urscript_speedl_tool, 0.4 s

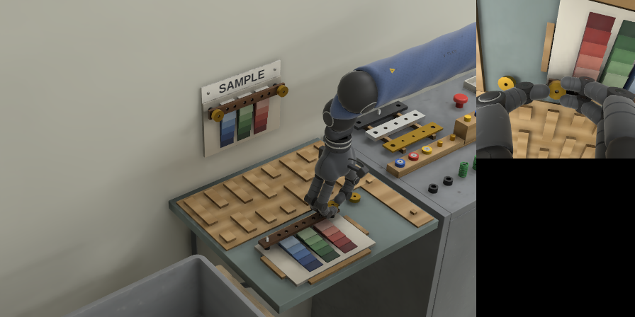R 223 1189 1490, 0 100 0, -73 0 -69, 15, tips 0 -20 158, 15 17 160, -15 17 160. Base. Camera 1225, 0 57 82, 100 0 0

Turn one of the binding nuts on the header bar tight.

speedl(in_tool([0.002, -0.001, -0.001, 0.00, 0.01, 1.74]), a=5)
rq_move(255)
set_thumb([0.000, -0.003, 0.001])
set_index([0.000, 0.000, 0.000])
set_middle([0.000, 0.000, 0.000])
set_base([0.000, 0.000, 0.000])
